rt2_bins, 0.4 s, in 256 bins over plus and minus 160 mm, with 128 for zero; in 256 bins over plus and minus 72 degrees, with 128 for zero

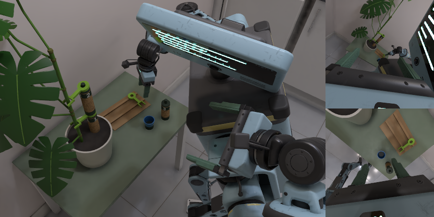R 365 -263 285, 12 5 -99, 39 -92 0, 66. L 157 256 724, 71 -52 -47, -34 -84 41, 110. Base. Camera 224 615 1226, 4 -64 -77, -100 -8 2

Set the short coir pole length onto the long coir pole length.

0 87 95 79 125 136 128 102 128 128 128 128 128 128 0 128 128 128
